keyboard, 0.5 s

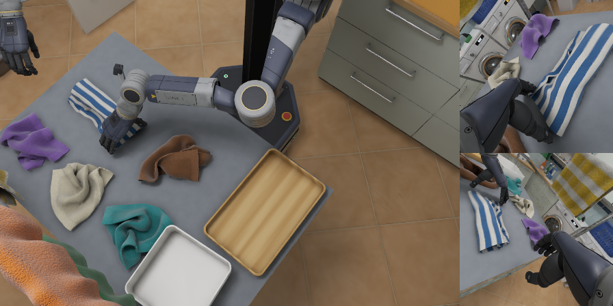R -578 987 685, 1 99 -14, 6 -14 -99, 50, tips 15 15 125, 21 79 125, 4 79 126, -12 80 122, -27 82 109. L -309 1071 494, 14 99 7, 88 -16 45, 96, tips 15 12 123, 21 -105 124, 4 -106 125, -12 -107 122, -28 -104 102. Base. Camera 1099, 0 93 37, 100 0 0

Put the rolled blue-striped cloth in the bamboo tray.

R> x1 L> a10 r1 s14 i1 l1
